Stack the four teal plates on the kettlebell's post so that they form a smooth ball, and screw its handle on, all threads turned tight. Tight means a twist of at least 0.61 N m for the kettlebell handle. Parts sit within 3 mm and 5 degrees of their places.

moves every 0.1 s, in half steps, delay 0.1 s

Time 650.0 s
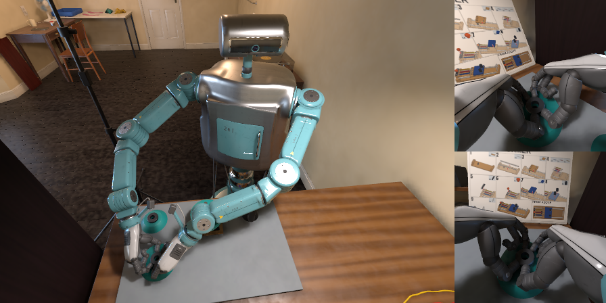C542 R443680316558581489477504403020t516521607i518568608m506544569e407628415 L446680315443580517525497597020t517480608i517432608m506457569e545626359

R516504497498496494500 L485506505502504506500m500500497
R520504496499494493500m500500497 L482506507502504506500
R523506496500494494500 L481506508501504504500
R527506495500494494500m500500497 L478506511502504506500t501483493m500500497
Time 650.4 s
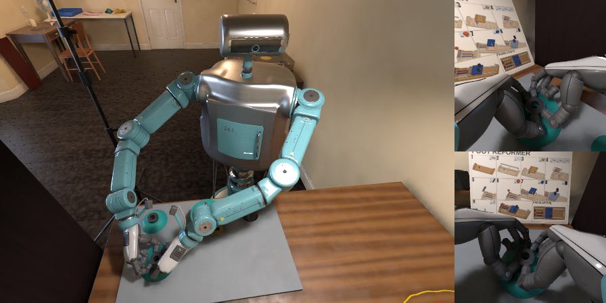C542 R443680316561579489478503402019t515521607i518569608m506544566e408629415 L445680315441578519526497597020t517480608i517432607m506457566e545626359

R530506495 L475506511502506506500
R529504497499496496500 L478504511
R529500497m500501498 L479500513m500499499
R527496498 L479496513
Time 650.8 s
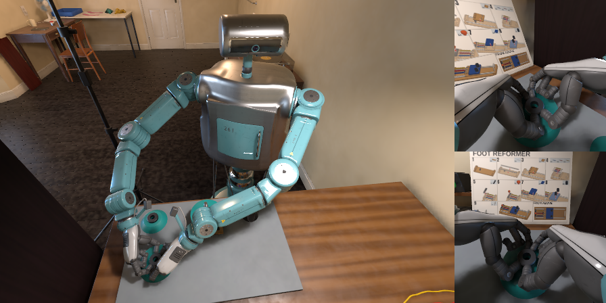C542 R444680315562577489479503402020t514522607i518569608m506544564e409630415 L445680315439577520527496596020t516480608i517432607m506457563e545626360

R528490499 L480490514
R528482499 L480482514
R528472499 L480472514
R528460499 L480458514e495478494
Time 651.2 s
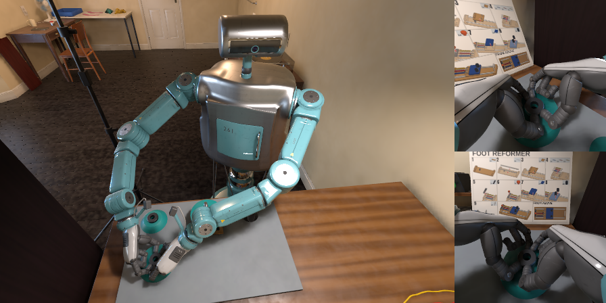C542 R444679315562577490479504402020t513522607i517569608m506545562e408630415 L445679315440577520527496596021t515480608i517432607m506456563e545626359

R530450498 L482448516e499472490
R533434501e488468495 L486434517e507468484
R536420506e482462497 L488418520
R542414512 L495414528
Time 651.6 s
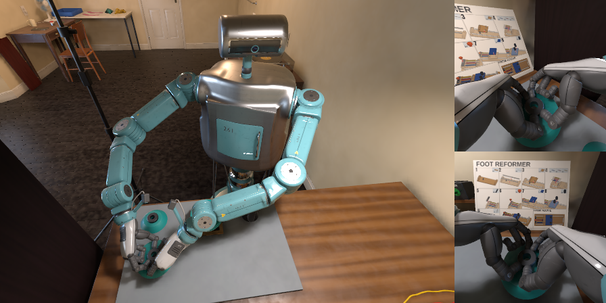C542 R444669316562577489479504402020t513522607i517569608m506545562e405626416 L445669315440577520527496596021t515480608i517432607m506456563e548622356

R548418519499496498500 L500416534500506503500
R556424526499498498500 L509422542
R563430533 L515428548500508503500
R569440541499498498500 L523438554
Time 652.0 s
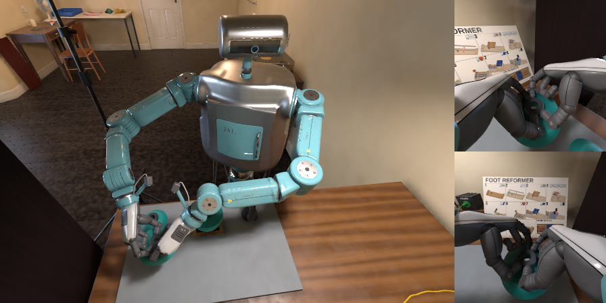C542 R449654321562578489477504403020t513522607i517569608m506545562e401619418 L450654320440577520527496596021t515479608i517432607m506456563e556616351

R574450544 L528448560e544478486
R578460549 L532460565500506503500
R581470552499496496500 L534468568500508503500
R582478553499498496500 L536476570
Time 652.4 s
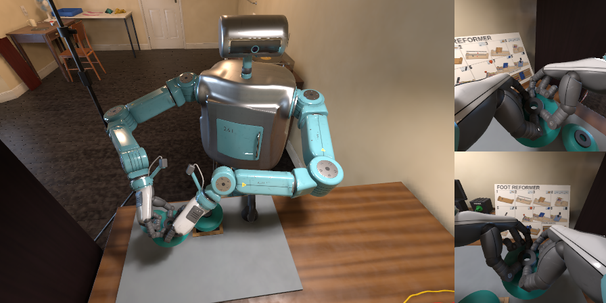C542 R459646330562578488476504403020t513522607i517569608m506545562e397616422 L460647330440577521528496596021t515479608i517432608m506456563e568613348

R582484553499498498500e503500495 L537482571500508503500
R584488555 L537486571
R584490555499496498500 L537488571500508500500e535496501
R581492555 L536490570500508500500e533496501
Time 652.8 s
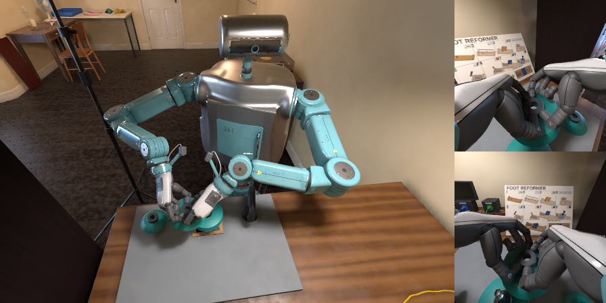C542 R471645341561578486474504404020t512522607i517569608m506545562e397616424 L472645341440577521529496596021t514479608i517432608m506456563e580614348

R577492550 L533490566500508503500e529500504
R566492541 L521492556e520502502
R555492527 L509490542
R540494513 L495492531
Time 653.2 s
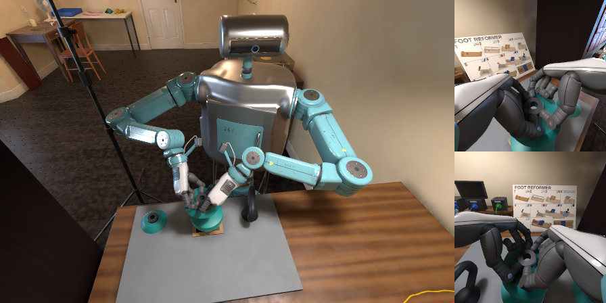C542 R481645351561578486473504404020t512522607i517569608m506545562e398619422 L482645350440577522530496595021t514479608i517432608m506456563e589614349

hold
R525492502
hold
hold
R527496504501496492500 L482494518503506495500
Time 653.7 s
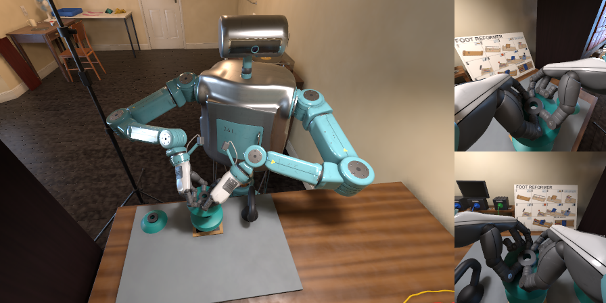C542 R482645352561578486473504404020t512522607i517569608m506545562e399619422 L483645352441577522530496595021t514479608i517432608m506456563e591614349

R527502504504496486500 L483500520505506490500
R525510502502494487500 L482510518505506493500
R524518501 L482518516
R525520502 L482520516
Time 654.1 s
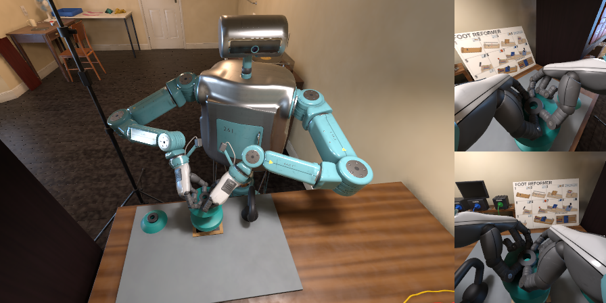C542 R483648352566574488474508404020t512522607i517569608m506545562e398621424 L483648352445580524530491595021t514479608i517432608m506456563e589613349

R525518502 L482520516
R524522501 L482522516
R526528499 L482528516
R524534501 L482534516500506503500
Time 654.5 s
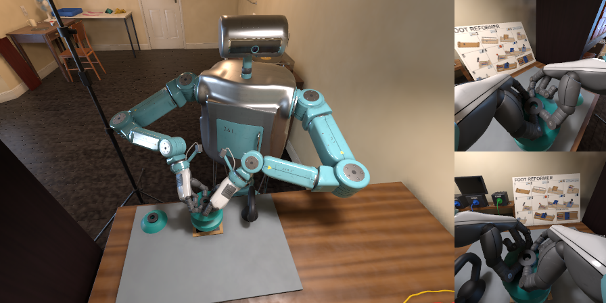C542 R483653352566574488474508404020t512522607i517569608m506545562e399624425 L483653352445580524530491595021t514479608i517432608m506456563e589617350

R524536501 L480536517e485520505
R524532501 L482532516e485516505
R524524501 L482524516e487514503
R526514499 L482514516
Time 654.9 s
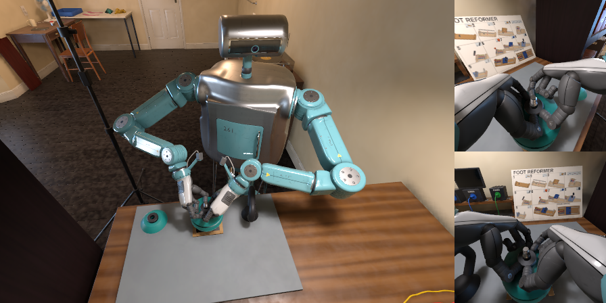C542 R483663352566574488474508404020t513522607i517569608m506545562e400629427 L483663352445580525530492595021t514479608i517432608m506456563e590622352

R524506501 L482506516
L482502516
hold
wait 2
R515500503497500508500t503510497i502487496 L489502512496502501500t502488496i502513496
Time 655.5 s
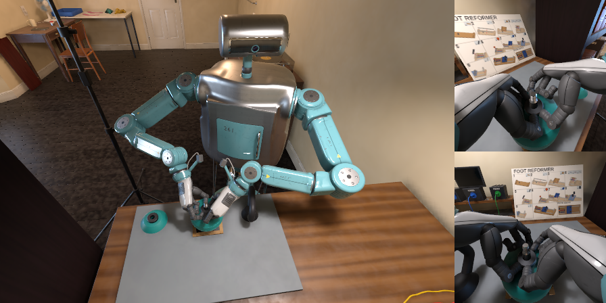C542 R483664353566574488474508404020t513521607i518569607m506545562e400630428 L483665352445580524531492595021t514479608i517431607m506456563e590623352

R507500505494502518500t501503499i501496499 L499502508488498502500t501496499i501504499
R501500507494502518500t500499500i500500499e505498488 L505500506488496502500t500501500i500499500
R494500505496504514500t499498500i500501499 L510500502493498501500t499502500
R494496505t499496500i500502499 L510496502t499504500i500498499
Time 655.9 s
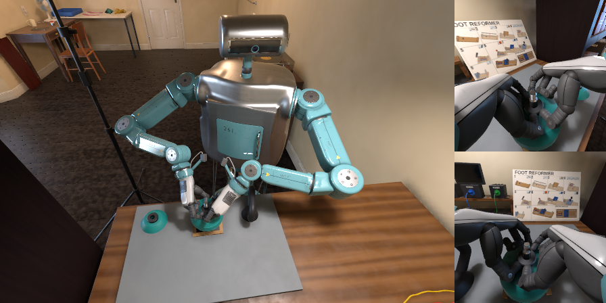C542 R482665353559579485472502404020t514522607i518570608m506545562e401630427 L484665353443580519529498596020t515478607i517431608m506456563e590625353

R497488503t498496500i499503500 L507490502497500500500t499504500i500498499
R498474501t499493502i499508500m500499502 L500474500t499507502i499493500m500500502
R497458500t501496502i498507501m500499506 L497458500t501504501i499492501m500500506
R489442499t503498501m500500507 L487440500t501502500i499494501e481464484
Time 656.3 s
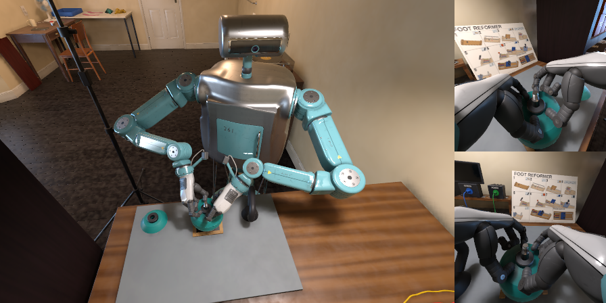C542 R481662354556581483471500404027t512517607i517573607m506545563e400629426 L485662353443581517529500596027t514483608i517427607m506456563e591624353

R472432498500498500500m500500506 L472432501m500500506e465458480
R442450500i500501500m500500506 L442450500500498500500m500500506e436472484
R418476499500498500500m500499505 L416478498t501500500m500501505e411490491
R405494499500498500500 L402494499500498500500e401498498
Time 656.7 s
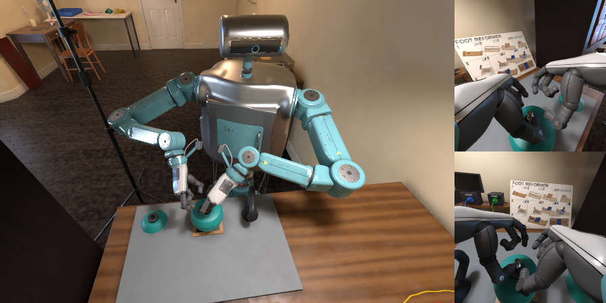C542 R475650353556581484471500404031t515515608i516578608m506544571e396621428 L479650353443581516528500596032t515485608i516421608m506456571e584617349

R402500499500498500500 L402500499500496500500e400502506
R402506499500496500500 L403508501e404504514
R405514499 L403514501e409506520
R408528500500498500500 L408528500498498501500e416512527
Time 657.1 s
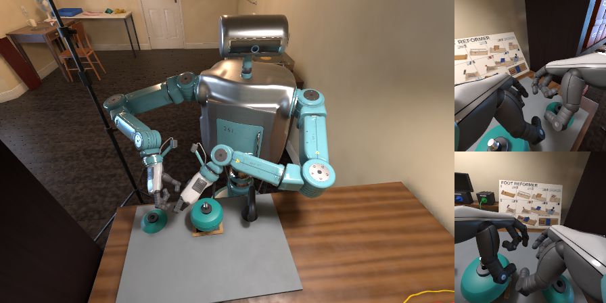C542 R455650353556581485473501404031t515515608i516579608m506543574e389613443 L458650352444581516526500596031t516485608i516421608m506457574e563617350

R413540500500498500500 L415540499500496500500e421518533
R425556498500498500500 L426558500e432526537
R439570499500498500500 L439572499498498501500e446532538
R460576500 L460576500498498501500e463536534
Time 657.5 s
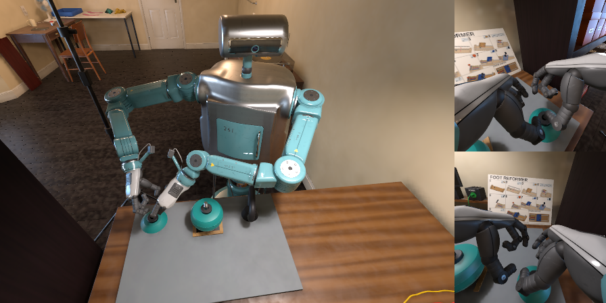C542 R438656353557581485475500403031t515515608i516579608m506543574e387611451 L442656353444581515525499597031t516485608i516421608m506457574e545621357

R477570501 L479572500e479534528
R490554501 L492556499e490528519
R497534500 L497536500e496518511
R500518500 L500520500
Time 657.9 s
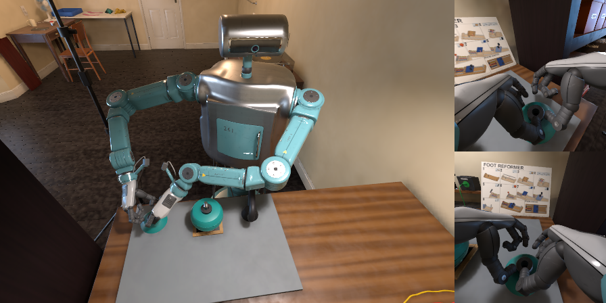C542 R430671353557581486475501403031t515515608i516579608m506543574e388615451 L434671352443581514524500597031t516485608i516421608m506457574e540627363

R500506500
hold
hold
hold
R502508499498498501500 L500506500
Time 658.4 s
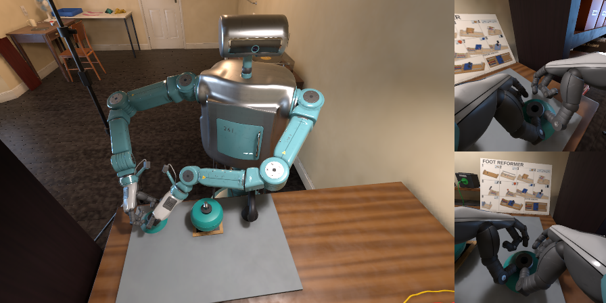C542 R430675353557581486475501403031t515515608i516579608m506543574e388616450 L434675352443581514524500597031t516485608i516421608m506457574e539628363

R503516500 L500514500
R503520500 L498520501
R503520500 L498520501
R502516499 L498516501
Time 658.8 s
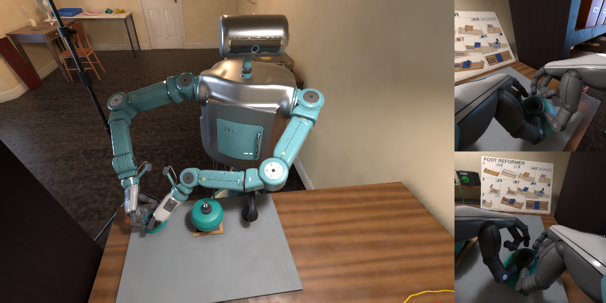C542 R431678353557581486476500403031t515515608i516579608m506543574e389617450 L433678353443581514524500597031t516485608i516421608m506457574e539630364

R502510499 L498510501
R502506499
R500504500 L500504500
hold
Lt499500500
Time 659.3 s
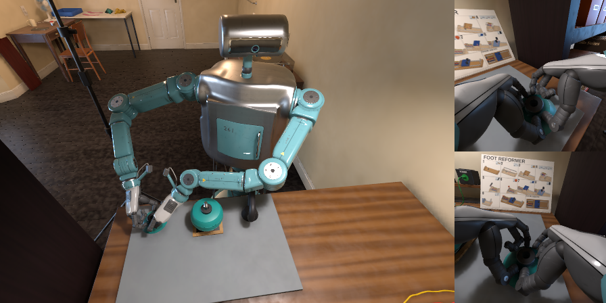C542 R431680353557581486476500403030t516515608i516579608m506543574e389618449 L433680353443581514524500597031t516485608i516421608m506457574e539631365

Rt500502499i500497500 Lt499498499i500503500
Rt500504499i500495500 Lt500495499i500505500
Rt500504499
Rt501506500i501495500 Lt501495500i501505500
Ri501495500 Li501505500
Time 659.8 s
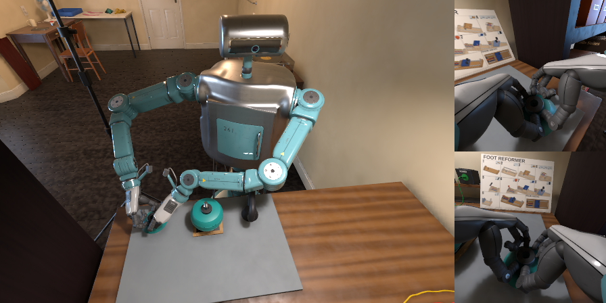C542 R431680353557581486476500403025t516519607i516574608m506543574e389618449 L433680352443581514524500597025t516481607i516426608m506457574e539631365

Ri501495500 Lt500497500i500505500
Ri501495500 Li499500500
Rt499497500i500499500 Li500499500
Rt499503498i500494497m500500499 Lt499501499i500503499
Rt500509497i502490495m500500497 Lt500495498i502509497m500500498
Rt500512496i502487494 L499500498t500489496i502515494m500500497
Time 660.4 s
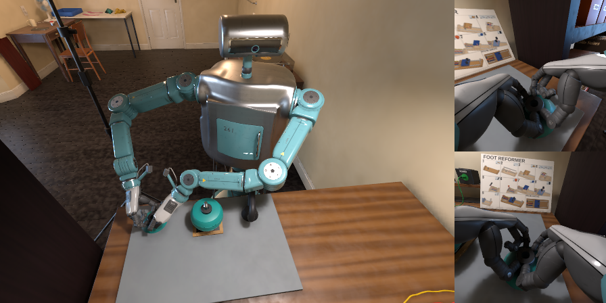C542 R431680353557581486476500403019t517522606i517569608m506543574e389618449 L433680353443581514524500597020t517478606i517429607m506457574e539631365

Rt500507498i501491497m500500497 Lt501486496i503514494m500500497
Rt500504499i501494498m500500497 Lm500500497
R504500499499498498500m500500497 L496500501500500503500t501490497i502510497m500500497
R507500499499498496500i501493497m500500497 L493500501500502506500t500490497i501511496m500500497
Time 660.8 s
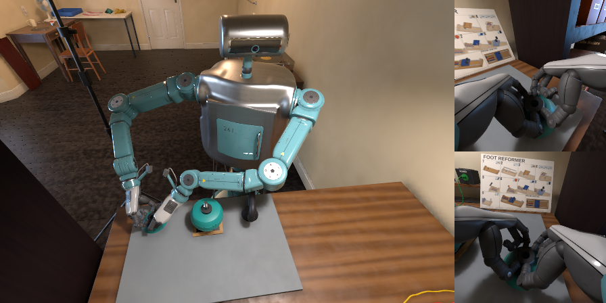C542 R431680353557581486476500403019t517522607i517569608m506543569e389618449 L433680352443581514524500597020t517478607i517431607m506457570e539631365

R512502498499496496500t500505498i501491496m500500497 L490500503t500488496i501513495m500500497
R513502497499496496500t501507498i502490496m500500497 L488500505501504504500t501487496i503514495m500500497
R516502497499496496500t501508497i502488495m500500497 L487500506501504504500t501485495i503515494m500500497
R519502497499496496500t502510497i502486494m500500497 L484500506500504506500t502484494i503516493m500500497
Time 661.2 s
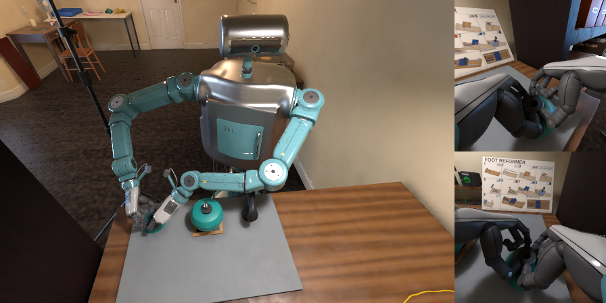C542 R431680353559580486478500403019t515523606i517570608m506543566e389618449 L433680352441579516525500597020t517478607i517430608m506457566e539631365

R521502497498494494500t503511496i503484493m500501498 L482500507500504506500m500499498
R524500498499494493500t503512496 L481498508501506504500t502484495m500499498
R524494498m500501499 L482492510
R526486499m500501499 L483484511
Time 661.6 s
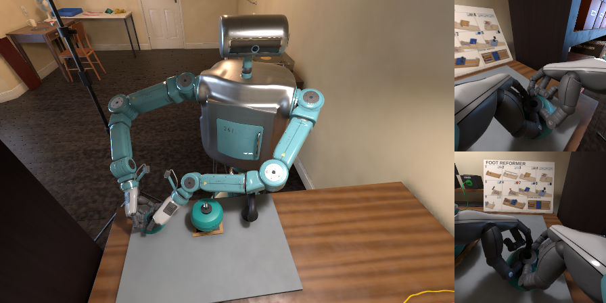C542 R431679352561578487479500402019t514523606i517571608m506544563e389619449 L432680352440578517527499596020t516478607i517430607m506456563e540632365

R524472501 L483470511e489482496
R526458499 L486454512e491474492
R530438498 L491436511e495468485
R536422499 L495420510e502462480
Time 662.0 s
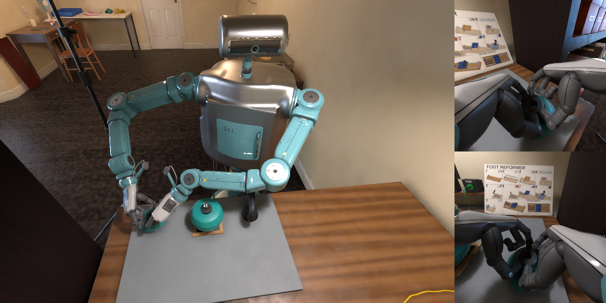C542 R431675353562578486479500402020t513523606i517571607m506545562e389617450 L432675352439578517526499596020t515478607i517431607m506456563e540629363

R546414498 L503412510500506503500e510458475
R557414499499498498500 L516410510e519458473
R571420500 L530418511e531462471
R584430500 L543426511498508501500e541466471
